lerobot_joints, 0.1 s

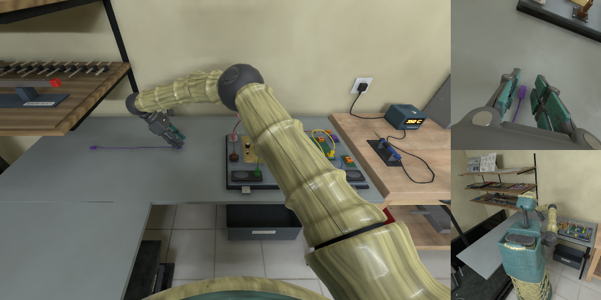R joints 102 -4 53 58 -73 -97 -27, 865 42 905, -11 -55 -83, -98 18 0, 30. Torso joints 632. Base. Head -12 42. Camera 132 -18 1487, 72 -16 -67, -21 -98 0
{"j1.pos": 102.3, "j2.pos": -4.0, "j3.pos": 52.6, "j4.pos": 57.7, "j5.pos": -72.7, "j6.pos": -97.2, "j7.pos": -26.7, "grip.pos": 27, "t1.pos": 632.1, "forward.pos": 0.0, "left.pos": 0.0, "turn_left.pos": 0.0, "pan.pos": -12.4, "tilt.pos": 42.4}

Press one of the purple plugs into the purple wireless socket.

{"j1.pos": 102.0, "j2.pos": -4.1, "j3.pos": 52.4, "j4.pos": 57.5, "j5.pos": -72.7, "j6.pos": -96.9, "j7.pos": -26.4, "grip.pos": 21, "t1.pos": 632.1, "forward.pos": 0.0, "left.pos": 0.0, "turn_left.pos": 0.0, "pan.pos": -12.4, "tilt.pos": 42.4}
